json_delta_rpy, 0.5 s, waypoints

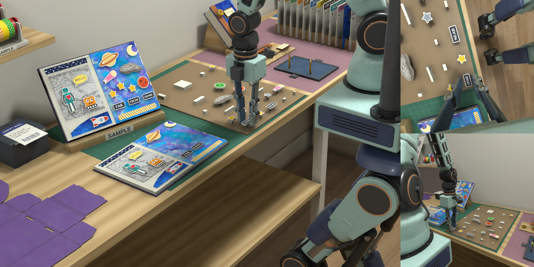R 345 109 39, -1 -1 -100, -100 0 1, 28. Base. Camera -633 1444 917, 57 -66 -49, -77 -63 -4

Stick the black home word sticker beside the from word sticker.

{"arm": {"position": {"x": -0.5, "y": 0.6, "z": -0.7}, "rotation": {"roll": 0.0, "pitch": -0.1, "yaw": 0.0}, "grip": 0.09}, "base": {"forward": -0.1, "left": 0.0, "turn_left": 0.0}}
